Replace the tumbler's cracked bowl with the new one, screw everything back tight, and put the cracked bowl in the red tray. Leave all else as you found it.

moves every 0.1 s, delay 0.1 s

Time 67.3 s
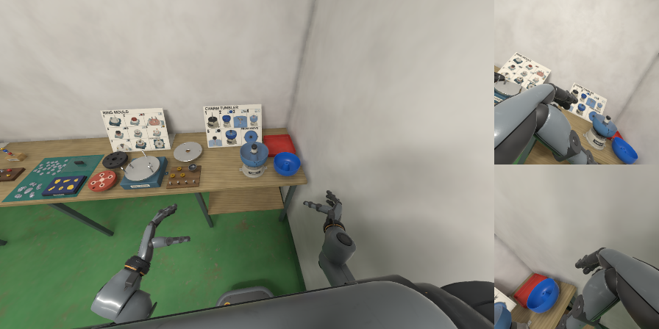C550 R571657337463545581592509537096t517487622i529606624m506607625r482607621e569614204 L440640307575533557553522418096t517513622i529394624m506393625r482393621e414600178 E492549

hold
B504500503
B514500510
B528500520
R499502505 B541501529
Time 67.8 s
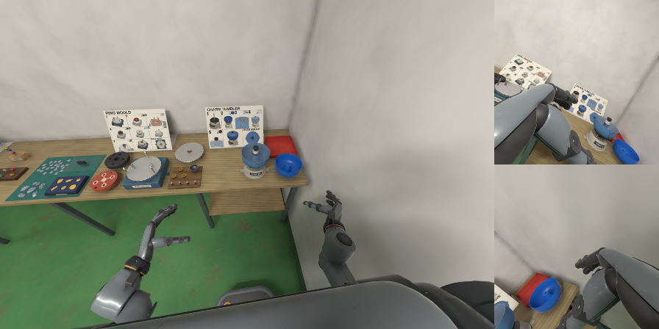C549 R571657338463545581592508537096t517487622i529606623m506607625r482607621e569614204 L440640308575533557553522418096t517513622i529394624m506393625r482393621e414600179 E492549

B552502536
L498502506 B559502541
R498501503 B561502541
B560502541
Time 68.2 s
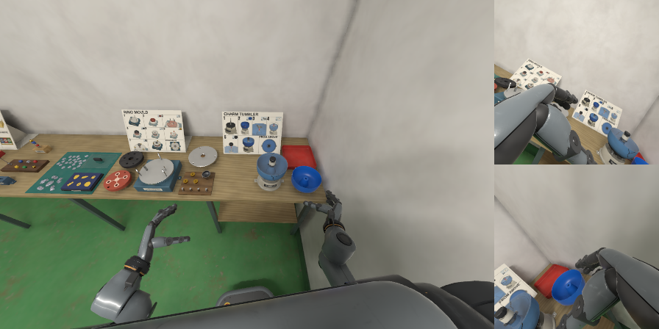C550 R571657337463545581592509537096t517487622i529606623m506607625r482607621e569614199 L440640307575533557553522418096t517513622i529394624m506393625r482393621e414600175 E492549

B557502539
B550502534
B539501526
B526501516
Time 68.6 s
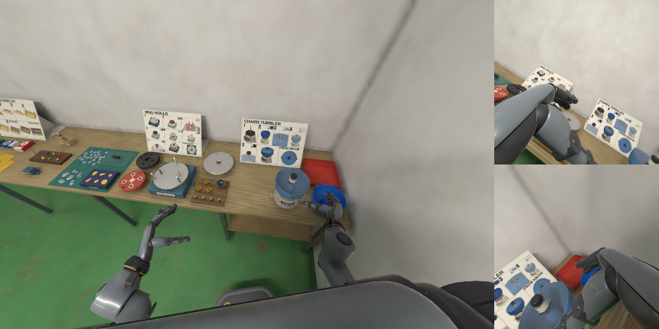C550 R571657337463546581592509537096t517487622i529606623m506607625r482607621e569614200 L440640307575533557553521418096t517513622i529394623m506393625r482393621e414600176 E492549

R502498496 B512500506
L502498494 B508500494
B517500479
R501500498 B532499463
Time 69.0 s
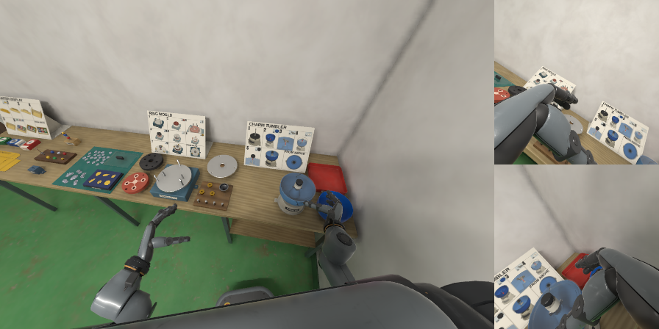C549 R571657338463545581592508537096t517487622i529606623m506607625r482607621e570614205 L440640307575533557553522418096t517513622i529394623m506393625r482393621e415600177 E492549

B544498450
R499505511 L499504514 B554497440
B560497435
R502501501 B562497434
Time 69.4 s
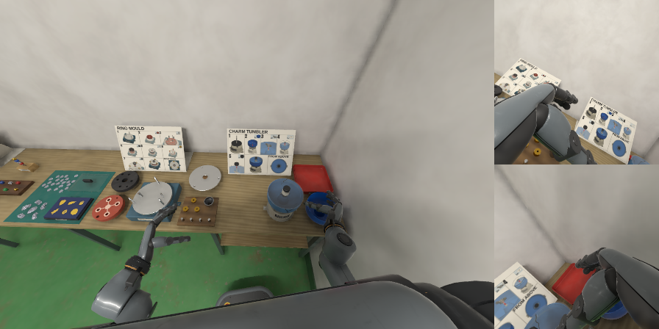C550 R572657337463545581592508537096t517487622i529606623m506607625r482607621e571614201 L441640307575533557553522418096t517513622i529394623m506393625r482393621e417600172 E492549

B559497435
B553497440
B545498450
B534499465
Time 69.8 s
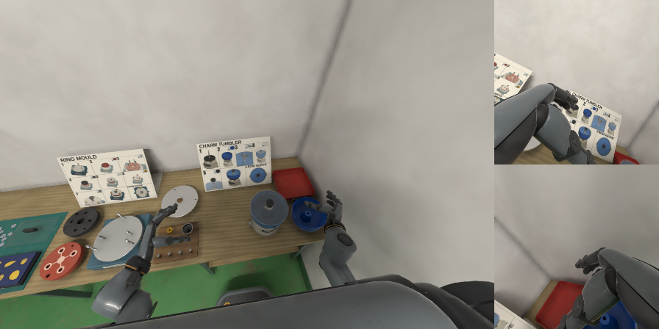C550 R572657337463545581592509537096t517487622i529606623m506607625r482607621e570614202 L440640307575533557553522418096t517513622i529394623m506393625r482393621e416600174 E492549

R499499499 B520499480
hold
R500497494 L500498492
hold
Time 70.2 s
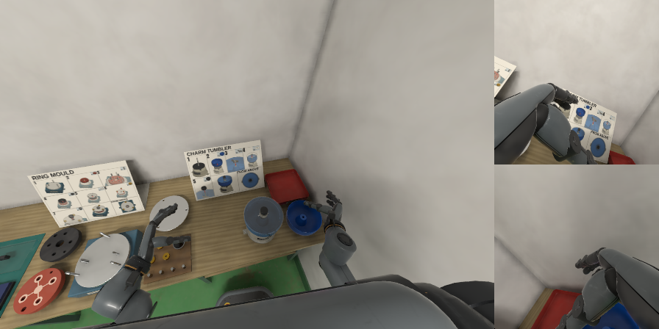C550 R572658337463546581592509537096t517487622i529606623m506607625r482607621e569614202 L440641307575533557553521418096t517513622i529394623m506393625r482393621e415600176 E492549

hold
hold
hold
R500501502 L500500502
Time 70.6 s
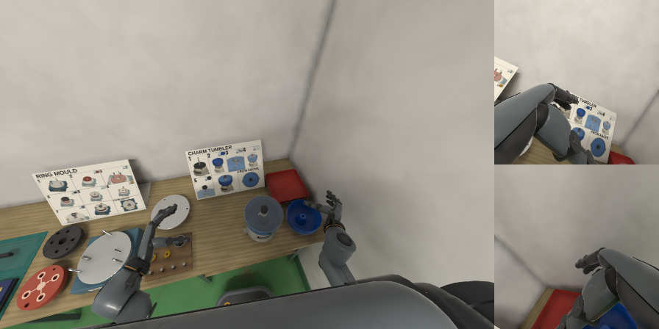C550 R571657337463545581592509537096t517487622i529606623m506607625r482607621e569614204 L440640307575533557553522418096t517513622i529394623m506393625r482393621e415600178 E492549

hold
hold
hold
E496500
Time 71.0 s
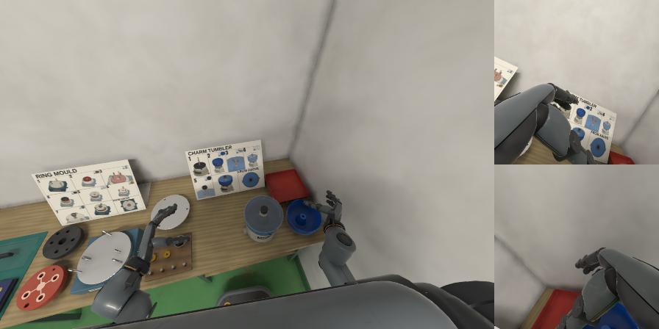C550 R571657338463545581592509537096t517487622i529606623m506607625r482607621e569614204 L440640307575533557553522418096t517513622i529394623m506393625r482393621e414600178 E492549

E485499
E473499
E471498
hold
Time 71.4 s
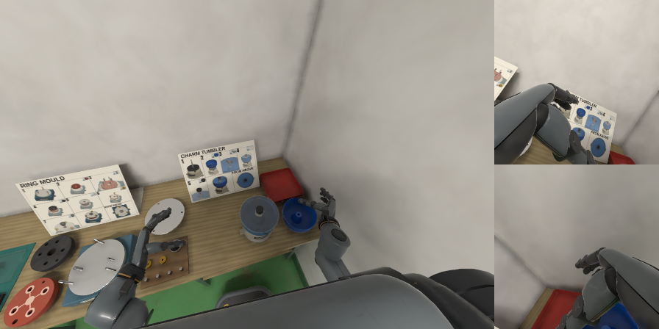C550 R564657342458545578590509543096t517487622i529606623m506607625r482607621e571614208 L435640303571533562558522421096t517513622i529394623m506393625r482393621e418600172 E489549

hold
hold
hold
hold
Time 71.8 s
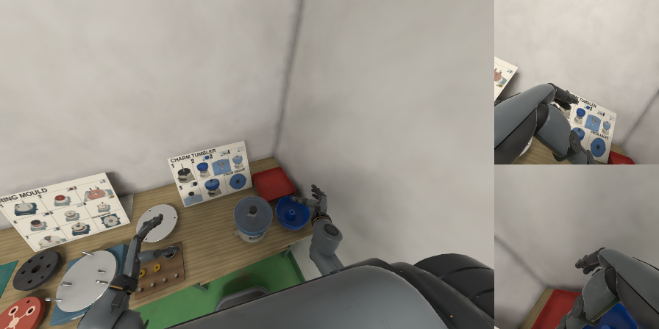C549 R559657345454545576587509548096t517487622i529606623m506607625r482607621e572614212 L432640300568533565562522425096t517513622i529394623m506393625r482393621e422600168 E486549

hold
hold
hold
R500500500500500499500
R501500500499499498500e500500499
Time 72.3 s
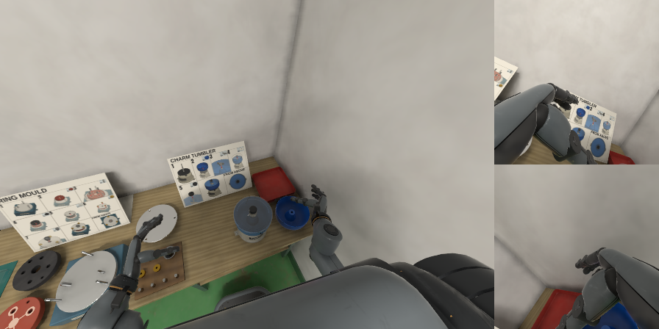C549 R559657345454545576587509548096t517487622i529606623m506607625r482607621e572614213 L432640300568533565562522425096t517513622i529394623m506393625r482393621e422600168 E486549

R502500499498498496500e501499499
R502500498498497495500e501498498
R502499497498496493500e501498498
R503499497497496492500e501498498
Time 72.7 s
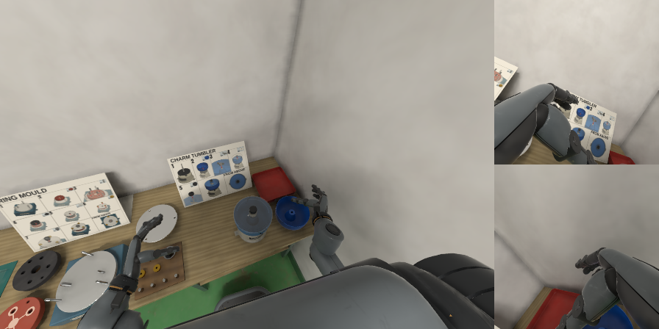C549 R559658345454549574586505550096t517487622i529606623m506607625r482607621e572614212 L432640300568533565562522425096t517513622i529394623m506393625r482393621e422600168 E486549

R503500497496495490500e502498498
R503501496495493489500e502498497
R503501495495492488500e502497496
R503501494495491487500e502496496
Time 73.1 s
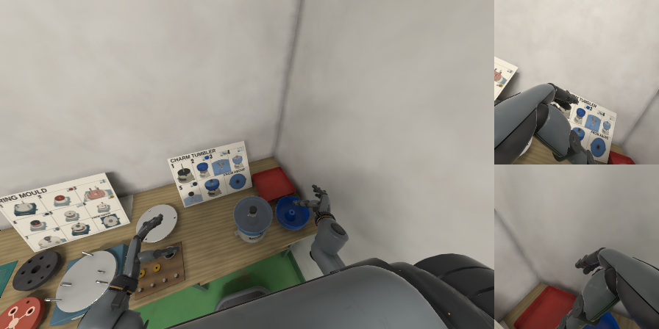C549 R561658343456560567582496557096t517487622i529606623m506607625r482607621e573613211 L432640300568533565562522425096t517513622i529394623m506393625r482393621e422600168 E486549

R502501493495490486500e502496496
R502502492494489486500e502496495
R501502491494488485500e503496495
R499502491495486485500e503496495
